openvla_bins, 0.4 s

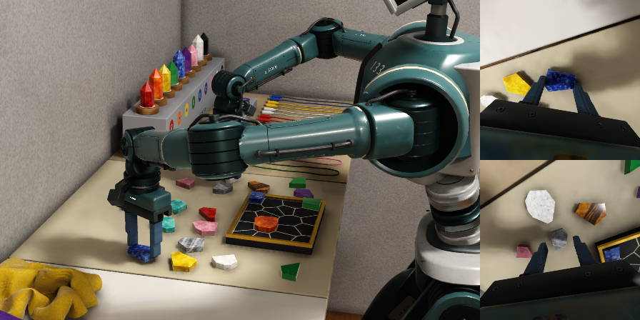R -33 26 1813, -4 94 35, 92 17 -36, 50. L -187 165 1496, -2 93 35, -76 -25 60, 54. Base. Camera 715, 3 -94 -35

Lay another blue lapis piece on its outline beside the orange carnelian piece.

128 128 128 128 128 128 117 153 95 135 127 157 139 111 128 128 128
